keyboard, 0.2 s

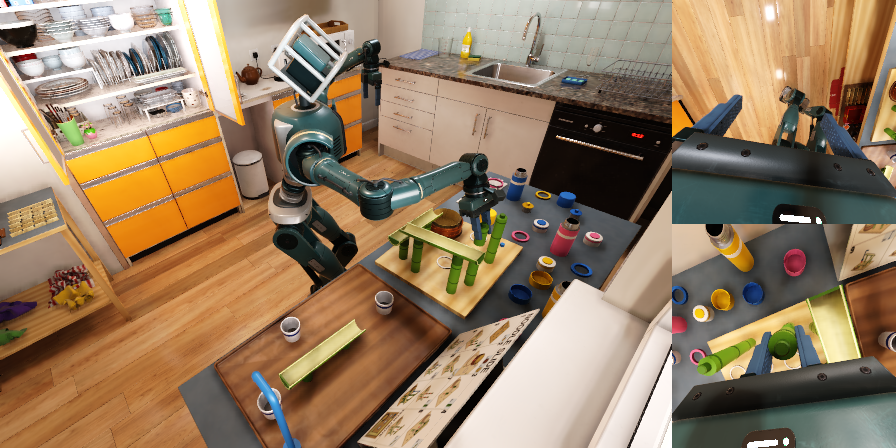R 391 658 762, 21 93 -30, -82 0 -57, 31. L 130 508 1552, 1 100 0, 37 -1 -93, 110. Base. Camera 896, -4 62 79, 100 6 0

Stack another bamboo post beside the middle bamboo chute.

R> d1 f8 x6
